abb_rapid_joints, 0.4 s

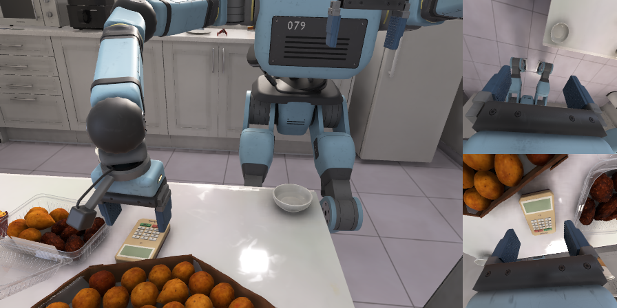R joints 87 30 -107 47 104 -82 -158, 775 -384 76, -14 2 -99, -11 -99 0, 79. L joints 101 13 -86 85 -79 98 -107, 590 -16 345, 0 0 -100, 0 -100 0, 94. Torso joints 231. Camera 1190 -218 411, -89 -3 -45, -5 100 3
T_ROB_R: MoveAbsJ [86.8,29.8,-107.1,47.3,104.2,-82.0,-158.1], vmax, fine, tool0;
T_ROB_R: g_MoveTo 79.3;
T_ROB_L: MoveAbsJ [101.5,12.6,-85.7,84.5,-79.4,97.7,-106.9], vmax, fine, tool0;
T_ROB_L: g_MoveTo 94.0;
Set_torso [230.9];

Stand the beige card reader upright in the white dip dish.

T_ROB_R: MoveAbsJ [83.0,29.2,-106.3,46.1,102.3,-78.9,-158.8], vmax, fine, tool0;
T_ROB_L: MoveAbsJ [101.5,12.6,-85.7,84.6,-79.4,97.7,-106.8], vmax, fine, tool0;
